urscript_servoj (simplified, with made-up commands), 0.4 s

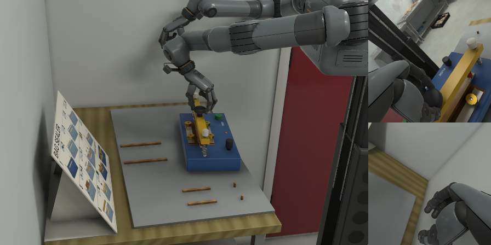R joints 4 70 -7 115 52 -63 31, 559 -402 282, 0 0 -100, 100 -1 0, 34, tips 16 22 124, 26 72 125, 6 72 125, -13 40 67. L joints 81 4 -86 57 113 -99 -134, 464 -77 166, 0 -1 -100, 93 -36 0, 32, tips 16 -23 123, 26 -72 125, 6 -70 124, -13 -42 57. Torso joints 852. Base. Camera 591 1430 840, -4 -90 -44, -100 3 3
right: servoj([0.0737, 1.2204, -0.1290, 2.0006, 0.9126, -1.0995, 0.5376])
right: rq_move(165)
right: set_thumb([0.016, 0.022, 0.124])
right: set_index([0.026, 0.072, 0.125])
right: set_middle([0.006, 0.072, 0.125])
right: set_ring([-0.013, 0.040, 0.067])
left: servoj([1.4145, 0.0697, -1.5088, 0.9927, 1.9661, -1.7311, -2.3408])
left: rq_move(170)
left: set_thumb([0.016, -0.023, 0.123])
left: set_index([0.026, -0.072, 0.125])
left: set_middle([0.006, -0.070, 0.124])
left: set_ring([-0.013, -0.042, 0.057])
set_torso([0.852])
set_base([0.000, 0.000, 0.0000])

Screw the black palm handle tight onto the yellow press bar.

right: servoj([0.0745, 1.2196, -0.1301, 2.0007, 0.9121, -1.0998, 0.5382])
right: rq_move(164)
right: set_index([0.025, 0.073, 0.125])
right: set_middle([0.006, 0.073, 0.125])
left: servoj([1.4243, 0.0373, -1.5272, 0.9887, 1.9101, -1.7747, -2.4663])
left: rq_move(209)
left: set_thumb([0.019, -0.049, 0.115])
left: set_index([0.025, -0.057, 0.121])
left: set_middle([0.006, -0.058, 0.120])
left: set_ring([-0.013, -0.041, 0.058])
set_base([0.000, 0.000, 0.0005])
